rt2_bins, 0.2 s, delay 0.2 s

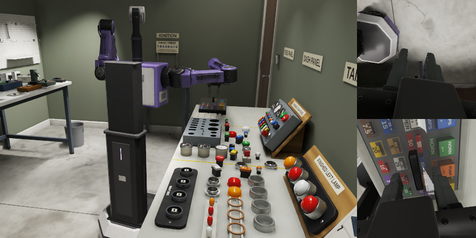R 461 -365 109, 1 0 -100, 20 -98 1, 48. L 385 394 131, 0 0 -100, 100 0 0, 28. Base. Camera -1445 -836 520, 89 34 -29, 36 -93 1

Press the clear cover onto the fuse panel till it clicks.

0 119 130 149 128 129 128 64 128 128 128 128 128 128 178 128 128 128
